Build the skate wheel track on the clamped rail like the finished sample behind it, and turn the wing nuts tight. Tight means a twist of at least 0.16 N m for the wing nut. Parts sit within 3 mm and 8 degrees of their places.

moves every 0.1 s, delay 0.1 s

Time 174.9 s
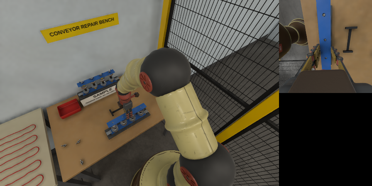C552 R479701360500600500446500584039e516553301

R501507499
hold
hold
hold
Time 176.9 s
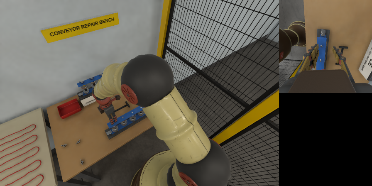C552 R448696347501600501434500575052e503553294

R450500477499493501500
R450505478500494501500
R451511478500493501500
R453517478499493501500
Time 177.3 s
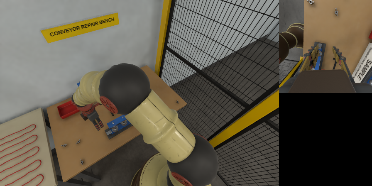C552 R426698337501600501426500568052e491559293

R454520479499493502500
R455523479500493502500
R455523479500493501500
R457525480500493501500
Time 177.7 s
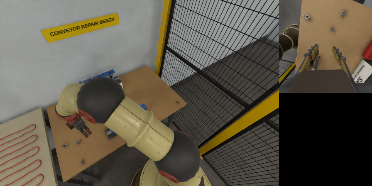C552 R409707329501600500421501561052e480566293

R461526483500494502500
R474526488500496502500
R487523494
R497514497500499501500
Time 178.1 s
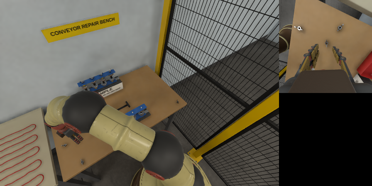C552 R395719323501600500416500555052e467579292

hold
R501498500
hold
hold
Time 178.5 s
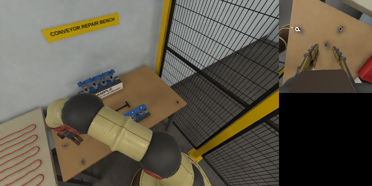C552 R394721323500600500416500554052e466580292

hold
R501498500
hold
R501498500
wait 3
R500506498500500500479
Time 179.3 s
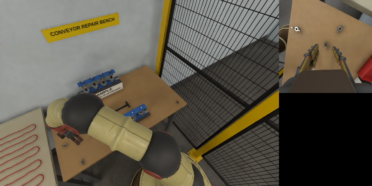C552 R394721323500600500416500554052e466580292

R499514497
R499519498
R500518499
R501514499500499501500
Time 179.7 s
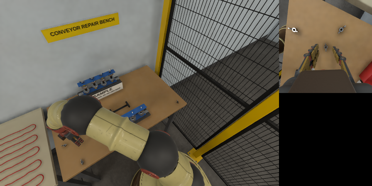C552 R393727323501600500416500554052e463584293

R502510499
R501504500
hold
hold
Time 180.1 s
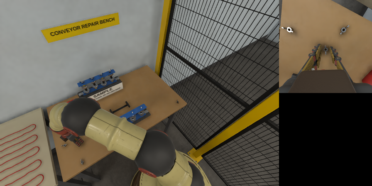C552 R393732323500600500415500553031e461587293

hold
R502498499500500500476
hold
R501498499
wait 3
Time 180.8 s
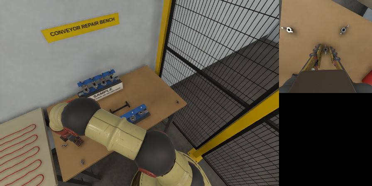C552 R393732323500600500415500553024e461587293

hold
hold
hold
hold
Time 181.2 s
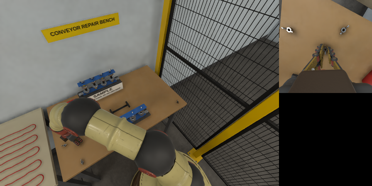C552 R393732323500600500415500553014e461587293

R501491499
R501480499
R505467501500502501500
R513458504500504500500
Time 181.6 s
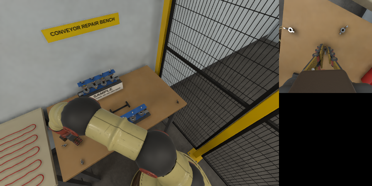C552 R393727322500600500416500554013e465582292

R524458507500506500500
R534464511500507499500
R541471513500508499500
R543473515500509499500
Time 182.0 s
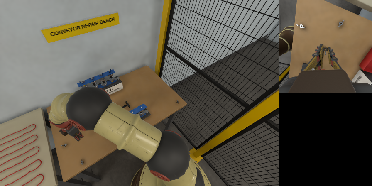C552 R404711327499600501421499561014e477569292

R543473515500509499500
R542473514500509499500
R543474514500508499500
R544476514500508499500
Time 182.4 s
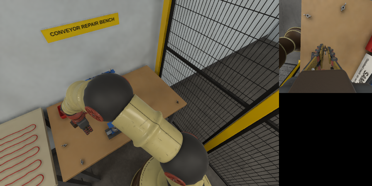C552 R419702332499600500429499570013e487561292

R546481515500509499500
R547488516500509499500
R548494517500508499500
R547498516500508499500
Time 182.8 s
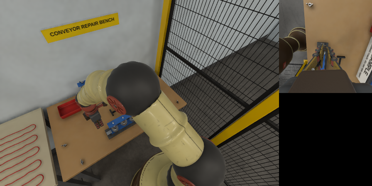C552 R440694340498600500439499579014e503552291

R540503513500507499500
R528509509
R516509505
hold
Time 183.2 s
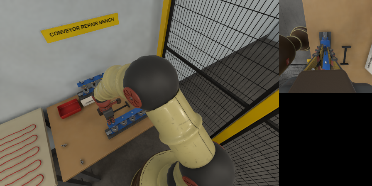C552 R454696345499600500446499584013e507552293

hold
R502498499
R502499499500501500500
R502499500
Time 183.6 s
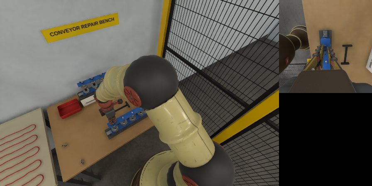C552 R455697345500600500445499584013e507552293

hold
hold
hold
R500499499
R500501499
